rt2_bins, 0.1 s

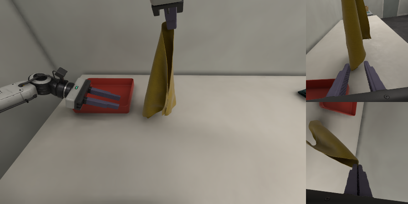R 516 -47 1230, 69 -20 -69, 71 0 71, 2. L 515 156 940, 8 -90 -42, -100 -9 0, 41. Base. Head 0 45. Camera 151 0 1305, 71 0 -71, 0 -100 0

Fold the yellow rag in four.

0 128 128 128 128 128 128 255 128 128 128 128 128 128 174 128 128 128 128 128
